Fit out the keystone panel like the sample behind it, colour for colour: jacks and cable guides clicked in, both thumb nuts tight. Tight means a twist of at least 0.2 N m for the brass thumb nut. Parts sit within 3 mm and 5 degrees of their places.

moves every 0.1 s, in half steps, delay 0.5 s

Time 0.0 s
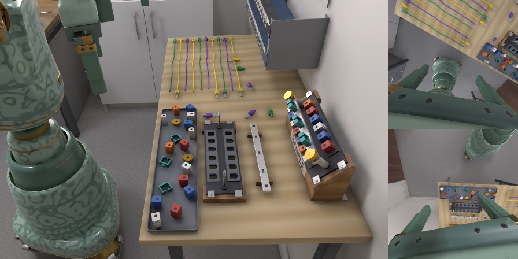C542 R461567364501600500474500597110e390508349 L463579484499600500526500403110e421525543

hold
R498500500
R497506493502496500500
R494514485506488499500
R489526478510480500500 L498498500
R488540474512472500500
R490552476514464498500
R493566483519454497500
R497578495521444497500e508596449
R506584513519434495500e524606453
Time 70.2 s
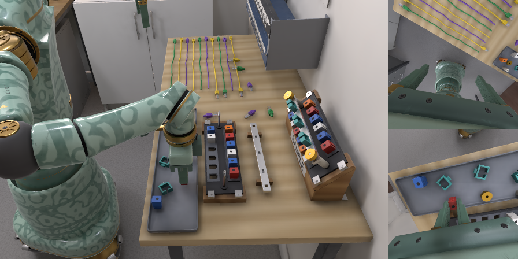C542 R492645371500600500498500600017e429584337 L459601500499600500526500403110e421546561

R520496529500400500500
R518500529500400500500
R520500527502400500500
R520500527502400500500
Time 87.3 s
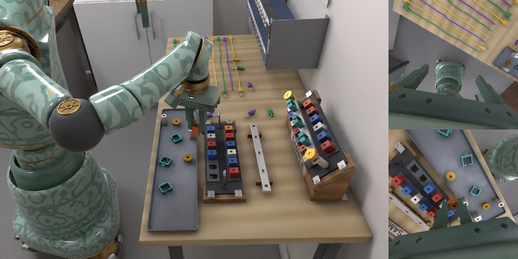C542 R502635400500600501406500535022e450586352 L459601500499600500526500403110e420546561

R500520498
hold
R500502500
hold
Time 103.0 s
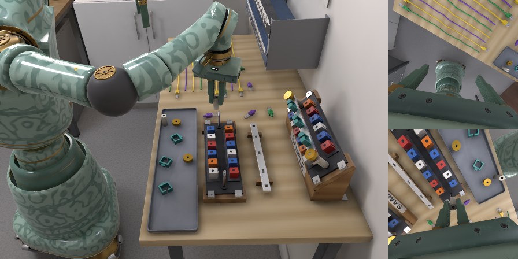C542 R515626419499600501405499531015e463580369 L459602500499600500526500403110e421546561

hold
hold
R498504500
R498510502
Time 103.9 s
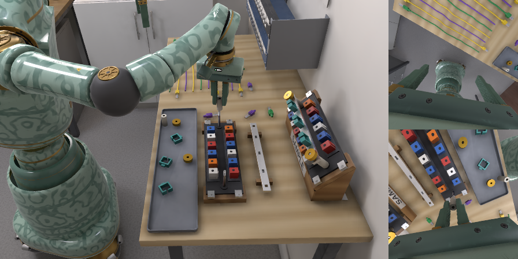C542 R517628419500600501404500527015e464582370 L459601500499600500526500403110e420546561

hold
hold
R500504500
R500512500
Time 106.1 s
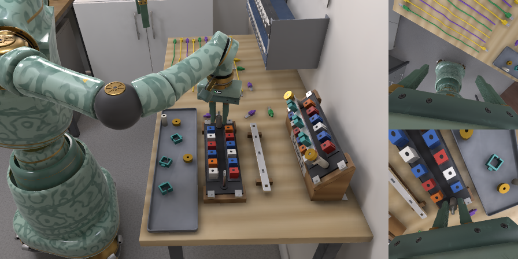C542 R517644419500600500404500527022e463590370 L459601500499600500526500403110e421546561

R447470512500540500503
R418486519500562500500
R393498526500580500500
R380512528500590500500
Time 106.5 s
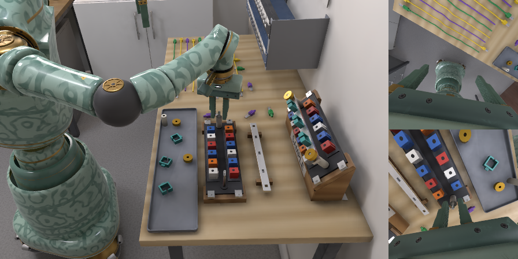C542 R516638419500600500404500527022e463587370 L459601500499600500526500403110e420546561

R380526528500588500500
R397540524500576502500
R420548518502560502500
R452538511502536502500
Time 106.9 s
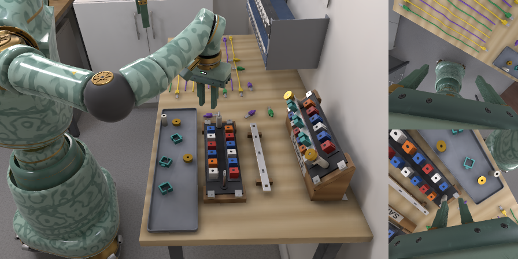C542 R506630422500600501415500552025e461581365 L459601500499600500526500403110e421546561

R479522505
hold
hold
hold
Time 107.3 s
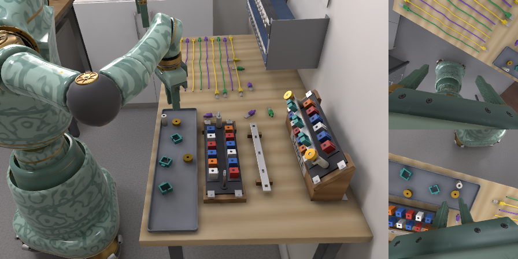C542 R483635428501600500461501592025e457579360 L459601500499600500526500403110e421546561

R498506500
R498514500
R500524500
R500530500
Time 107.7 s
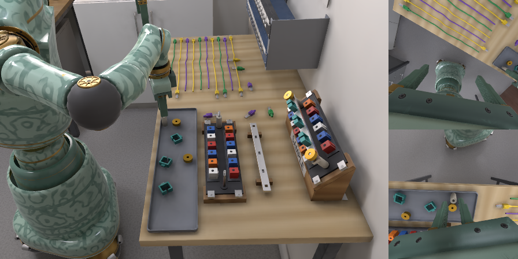C542 R477641429501600500476500597025e457580359 L459601500499600500526500403110e421546561

R498526500
R498516500
R500506500
hold
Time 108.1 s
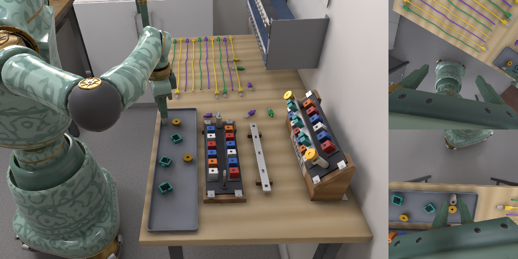C542 R476643429500600500476500597025e457581359 L459601500499600500526500403110e420546561

R498500500
R498500500500500500475
hold
hold
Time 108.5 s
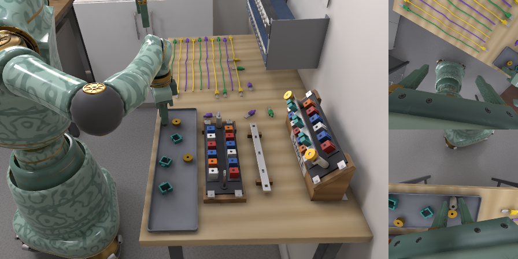C542 R477648429500600500475500597025e457584360 L459601500499600500526500403110e420546561

hold
hold
hold
R498486500
R501470496500502500500
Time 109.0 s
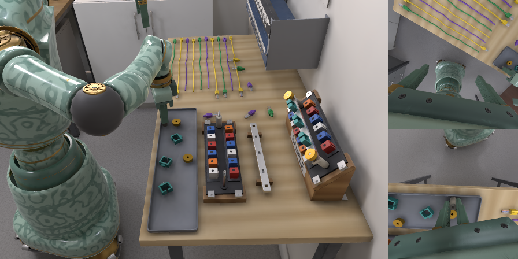C542 R477648429500600500475500597014e457584360 L459601500499600500526500403110e420546561

R514442478500504500500
R530418454500506500500
R546410424500508500500
R560418402500512500500
R566446391498514500500
R568476389498512500500
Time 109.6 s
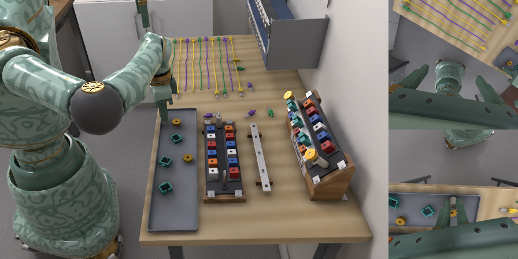C542 R477645429500600500476500597014e457583359 L459601500499600500526500403110e421546561

R568494389498512500500
R568500387498514500500
R568500387498514500500
R568500389498514500500
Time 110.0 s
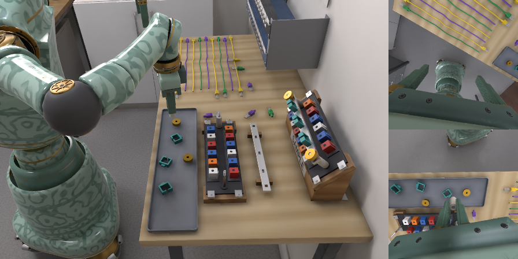C542 R486628414500600501482499598014e449577351 L459601500499600500526500403110e420546561

R563500399498512498500
R555502411498510498500
R534502441
R517502472496504497500
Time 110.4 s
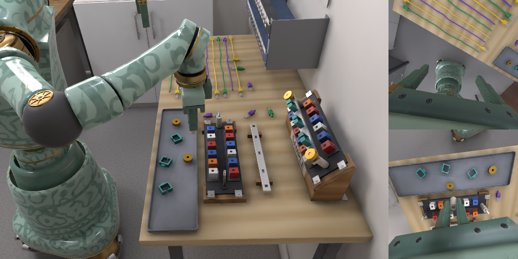C542 R500625390500600501491499600014e443578346 L459601500499600500526500403110e420546561

R505508493
R500516498498500500500
R498516500
R498510500
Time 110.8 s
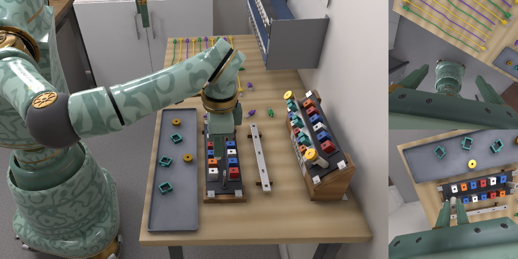C542 R513625369500600502500498600014e445579347 L459601500499600500526500403110e420546561

hold
hold
hold
R500500500
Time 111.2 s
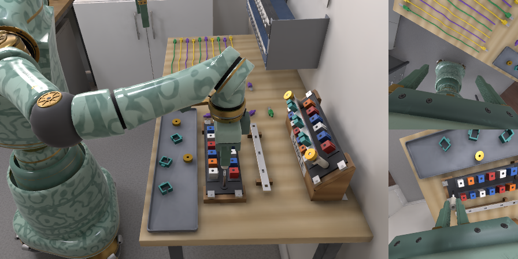C542 R516627365500600500502500600014e446580348 L459601500499600500526500403110e420546561

R500502500
R500506500
R500506500
R498506500
R498504500
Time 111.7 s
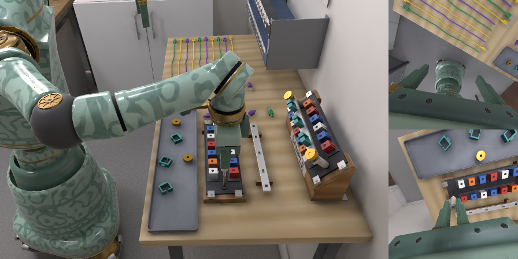C542 R516628365500600500502500600014e445580348 L459601500499600500526500403110e420546561

hold
hold
hold
R500504500
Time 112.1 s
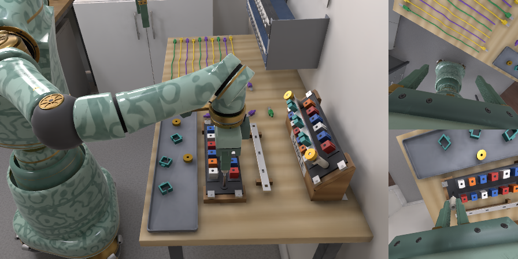C542 R516629365500600500502500600014e446581348 L459601500499600500526500403110e421546561

R500512500
R498526500
R498542500
R498550502e498508498
R498548502
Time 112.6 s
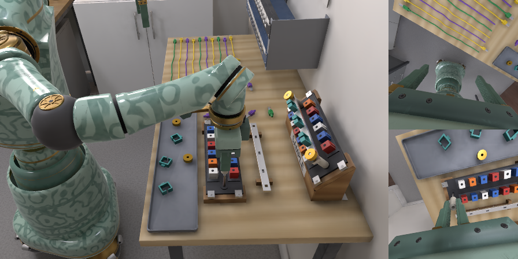C542 R516630365500600500502500600014e445581348 L459601500499600500526500403110e421546561

R498532500
R498516500
hold
hold
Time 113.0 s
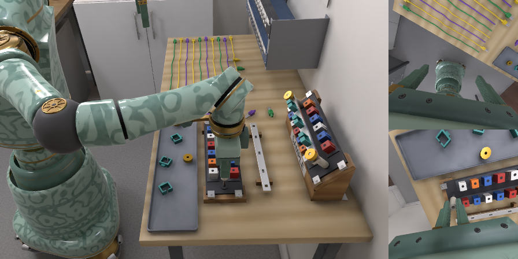C542 R516637365500600500502500600014e445583348 L459601500499600500526500403110e420546561

R500502500
hold
R500502500500500500510
R500500500500500500508
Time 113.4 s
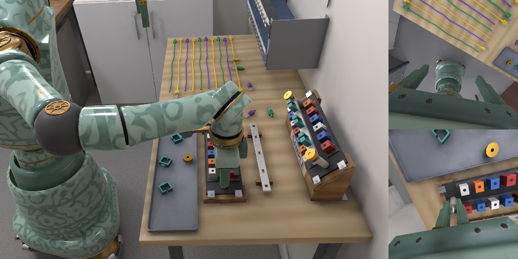C542 R516643365501600500502500600014e445584348 L459601500499600500526500403110e421546561

hold
hold
R498494500
R498484500
R498472500
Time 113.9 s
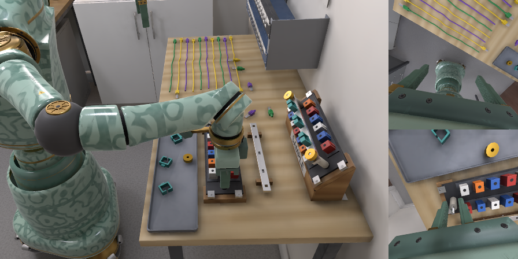C542 R516644365500600500502500600024e446584348 L459601500499600500526500403110e421546561

R500452502
R503436505500494500500
R512448514500476500500
R524470526500454500505
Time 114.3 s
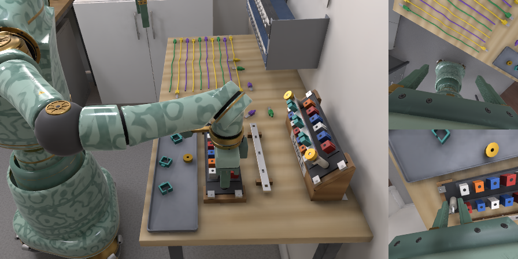C542 R516643365500600500502500600022e446584348 L459601500499600500526500403110e421546561

R540488543500430502500
R550498555500410502500
R555506559500402500500
R556514557500400498500
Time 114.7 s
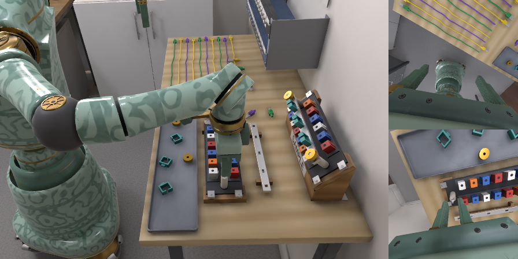C542 R517632366501600500498500600022e446581348 L459601500499600500526500403110e421546561

R556530557500400498500
R556546557500402498500e546522582
R547556550500416498500
R536552540500434498500
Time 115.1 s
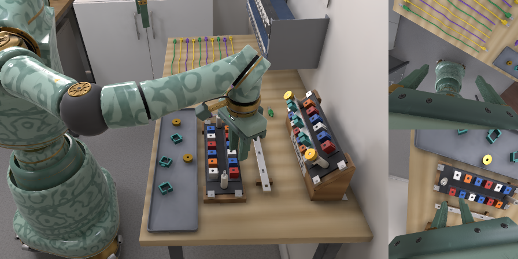C542 R526630376499600500445499584027e454581356 L459601500499600500526500403110e421546561

R521538522498460498500
R509520507498484498500
R502506498
hold
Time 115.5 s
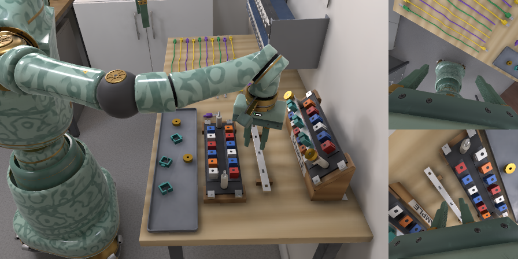C542 R537638388499600501403499526027e465585373 L459601500499600500526500403110e421546561

R500500500
hold
hold
R498504500
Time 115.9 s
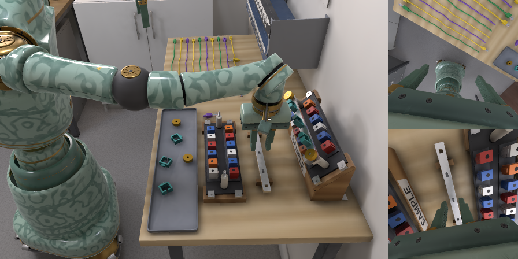C542 R541645392500600500400500501027e469589383 L459601500499600500525500403110e421546561

R498510500
R498522500
R498530500
R498524500
R500514500
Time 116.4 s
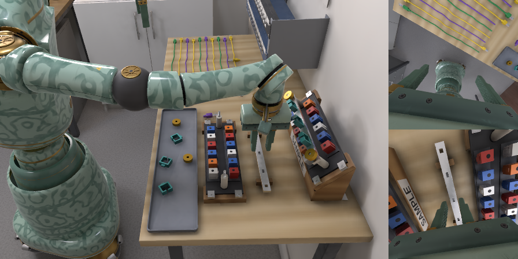C542 R541645392500600500400500502027e469589384 L459601500499600500526500403110e421546561

R500506500
hold
hold
R498498500500500500473
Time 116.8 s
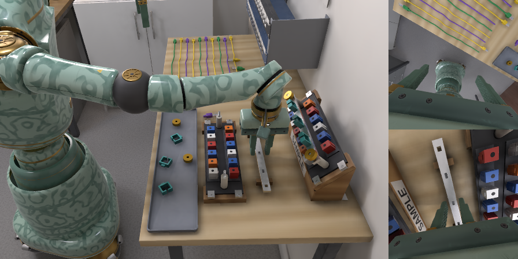C542 R541650392500600500400500502027e469592384 L459601500499600500526500403110e421546561

hold
hold
hold
hold
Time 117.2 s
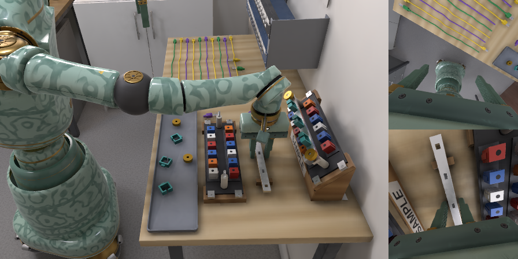C542 R541652392500600500400500502027e469593384 L459601500499600500526500403110e421546561

hold
R498488500
R496476499
R482452501
R464432500
R433422500
R409424500e445464400
